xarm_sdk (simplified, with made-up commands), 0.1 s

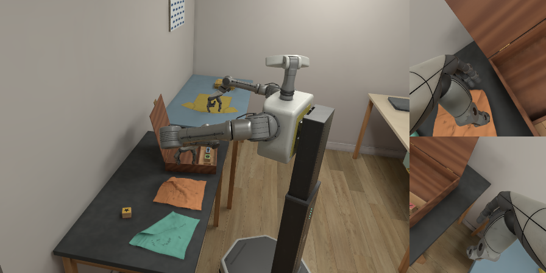R 696 -457 195, -14 6 -99, 83 55 -9, 34, tips 13 16 134, 16 85 135, 7 47 80, -11 43 71. L 537 120 112, 0 0 -100, -86 -51 0, 64, tips 12 -11 134, 25 -91 136, 7 -91 135, -12 -92 132. Base. Camera -367 1445 1118, 45 -76 -46, -85 -53 4
right.set_servo_cartesian([695.9, -457.2, 194.6, -175.1, -7.0, 123.2])
right.set_gripper_position(282)
right.move_thumb(12.9, 15.6, 133.9)
right.move_index(16.5, 85.3, 135.2)
right.move_middle(6.5, 46.9, 80.5)
right.move_ring(-10.6, 43.4, 71.3)
left.set_servo_cartesian([537.4, 120.5, 111.6, -179.8, 0.0, -59.4])
left.set_gripper_position(528)
left.move_thumb(12.0, -10.5, 134.1)
left.move_index(24.9, -91.3, 135.8)
left.move_middle(6.8, -91.0, 135.1)
left.move_ring(-11.8, -91.6, 131.7)
base.move(0.0, 0.0, 0.0)

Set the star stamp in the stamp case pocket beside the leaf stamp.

right.set_servo_cartesian([696.0, -457.0, 194.5, -175.0, -7.0, 123.2])
right.move_thumb(11.9, 15.7, 133.8)
right.move_index(16.5, 85.4, 135.1)
right.move_middle(6.5, 46.9, 80.7)
right.move_ring(-10.6, 43.4, 72.0)
left.set_servo_cartesian([543.3, 177.8, 111.7, -179.8, 0.1, -58.0])
left.set_gripper_position(531)
left.move_thumb(12.4, -10.3, 134.1)
left.move_index(24.9, -91.5, 135.8)
left.move_middle(6.8, -91.2, 135.1)
left.move_ring(-11.7, -91.8, 131.7)
